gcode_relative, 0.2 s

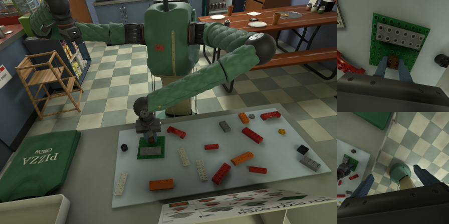R 576 -324 386, 0 0 -100, -52 -85 0, 110. L 756 31 32, 0 0 -100, 21 -98 0, 30. Base. Camera 1290 279 715, -72 -20 -66, -20 98 -8

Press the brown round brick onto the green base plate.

T2 G91 G1 X-0.2 Y-0.6 Z0.1 A0.0 B0.1 C0.0 S41.1
